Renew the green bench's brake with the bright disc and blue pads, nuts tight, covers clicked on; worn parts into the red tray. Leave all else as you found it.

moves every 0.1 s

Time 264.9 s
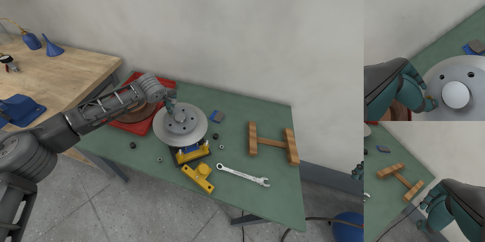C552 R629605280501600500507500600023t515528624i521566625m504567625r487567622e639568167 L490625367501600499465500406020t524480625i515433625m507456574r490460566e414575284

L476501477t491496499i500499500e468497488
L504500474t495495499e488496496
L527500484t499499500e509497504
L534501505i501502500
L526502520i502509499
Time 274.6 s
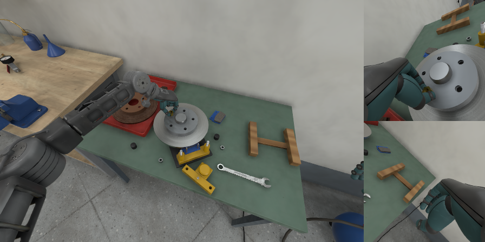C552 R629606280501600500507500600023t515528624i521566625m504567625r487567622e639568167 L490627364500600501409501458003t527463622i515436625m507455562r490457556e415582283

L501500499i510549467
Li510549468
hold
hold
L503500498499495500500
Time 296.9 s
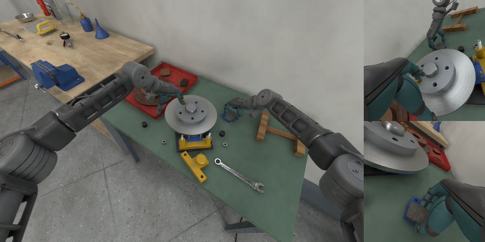C552 R568649378496600504436495577035t515521624i524572625m506572625r490543556e596580273 L492617363500600500417500445096t515512623i524395625m506394625r490460566e413577283

R499489495501501502500 L506498495493495501500t500498501i500501501m500501500
R499477489502502505500 L511495490486489501500t500492502i500505501m500504500r500500499
R500473480505503512500 L516493487483487501500t500498501i500501500m500502500r500500501
R498476470507504518500 L516494486481486502500i500499500r500500501
R495478460508505522500 L517493483479484503500
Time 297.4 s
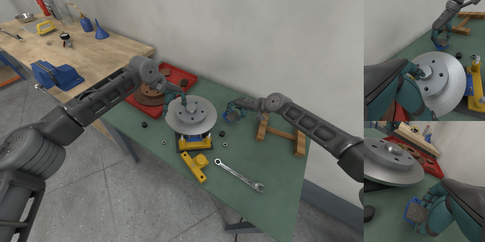C552 R566639369480597511442480579035t515521624i524571625m506572625r490543556e614576262 L497615357500597476428483433096t515509624i524397625m506397625r490460566e421574285

R494477455509506525500e550509449 L518493482477482503500
R493476454509506527500 L519493482476482502500r500500499
R493476455509506527500 L519493482476482501500
R494479460508506523500 L516494483479484500500
R496484469506504518500 L512495486484487499500
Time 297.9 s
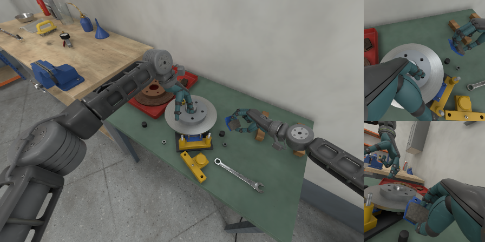C552 R562627346442576530469446578035t515521624i524571625m506572625r490543556e635586234 L507611346512578439453450427096t515509624i524397625m506396625r490460566e433571288

R496487477505503515500 L509496489488490497500
R496489480505503513500t504526493i498487497 L508496491489491496500e497502499
R495489479505503513500 L508497490490491496500
R496489479505502512500 L508497490491491494500
R496489480504502512500 L508497490492491493500
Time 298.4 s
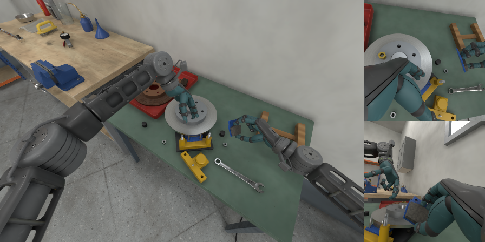C552 R559620334428557539488434574035t516521624i523571625m506571625r490543556e637600218 L513608340530563428462439431096t515509624i524397625m506396625r490460566e431573287

R496489481504503512500 L507497491492492493500
R497490481504503512500 L507498491492492493500
R495488476505503514500 L509497488491490490500
R493485469507504518500e465552457 L511497485489487487500
R492483463508505521500t501526493m500489497e448559449 L512496482487485485500
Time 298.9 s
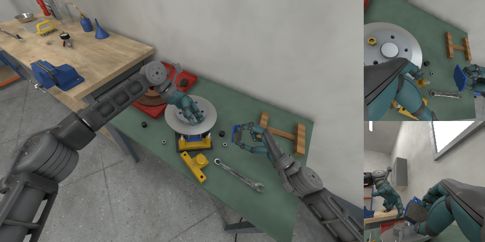C552 R556612321419533548511427568035t516521624i523571625m506571625r490543556e627621200 L519605333553543427463434435096t515509624i524397625m506396625r490460566e422581285

R492482460508506523500e433556446 L513496479486483483500
R491481461508506523500e427545451 L516496478486482482500
R487485476507505518500 L520496476486483483500
R483490493505503511500 L524496474487484485500
R487494502 L527497478492490490500
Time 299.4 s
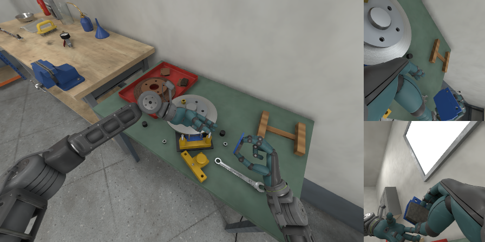C552 R551603306419498558542429556035t515521624i523571625m506571625r490543556e595642181 L530602321582505442462429440096t515509624i524397625m506396625r490460566e410595277

R495497502501499502500 L526499483e505503501
L518499490e506498503
L506500497500500500500e502499501
hold
L499500500
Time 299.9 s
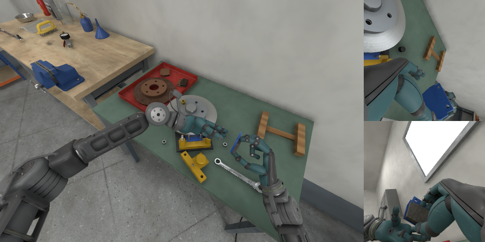C552 R549603307418496558543429556035t515521624i523571625m506571625r490543556e594642181 L537601316583500445461429441096t515509624i524397625m506396625r490460566e411596277

hold
hold
hold
L501500501
hold
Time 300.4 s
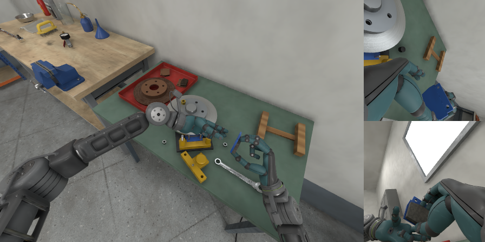C552 R549603307418496557543429556035t515521624i523571625m506571625r490543556e594642181 L537601316583500445461429441096t515509624i524397625m506396625r490460566e411596277

hold
hold
L508500491500499499500
L518501484501498498500
L522501482501498498500
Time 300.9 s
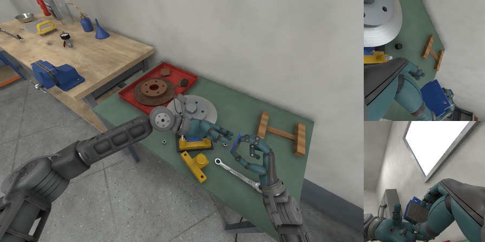C552 R549603307418496557543429556035t515521624i523571625m506571625r490543556e594642181 L542601312584499446461431440096t515509624i524397625m506396625r490460566e412597278

L519500486
Rt504526492 L511499493
hold
hold
Lt500493501i500504500m500505500
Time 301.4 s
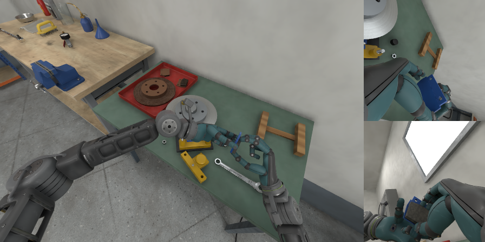C552 R549603307418496557543429556035t516521624i523571625m506571625r490543556e594642181 L546601309585499447461431439096t515509624i524397625m506397625r490460566e414597278

hold
L500500500i500504500m500505500
Lt500497500i500504500m500505500
Lt500497500i500505500m500505500
Li500504500m500505500
